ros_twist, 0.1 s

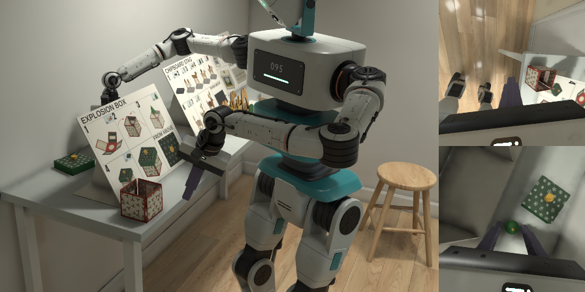R 413 -564 28, 22 19 -96, 66 -75 0, 58. L 457 6 122, 10 -36 -93, 61 -71 35, 0. Base. Camera 1179 1036 802, -58 -72 -39, -79 62 3

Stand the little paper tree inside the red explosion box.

right_twist: {linear: {x: 0.000, y: 0.000, z: 0.000}, angular: {x: 0.00, y: 0.00, z: 0.00}}
right_gripper: {position: 0.028}
left_twist: {linear: {x: 0.000, y: 0.000, z: 0.000}, angular: {x: 0.00, y: 0.00, z: 0.00}}
left_gripper: {position: 0.000}
cmd_vel: {linear: {x: 0.000, y: 0.000}, angular: {z: 0.00}}
